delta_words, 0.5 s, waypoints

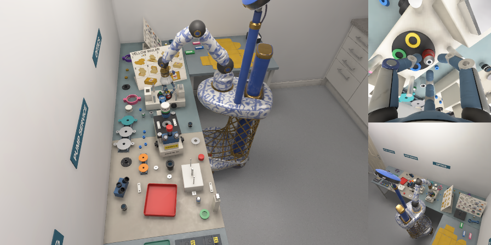R -117 1164 1334, 8 100 -3, 43 -6 -90, 38, tips 0 -27 146, 23 14 146, -23 14 146. Base. Camera 2093, 0 75 66, 100 0 0

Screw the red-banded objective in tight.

R down 18 tipnear 4 ccw 46 tipleft 1 close 10t500507500i496497500m504497500 B500500500
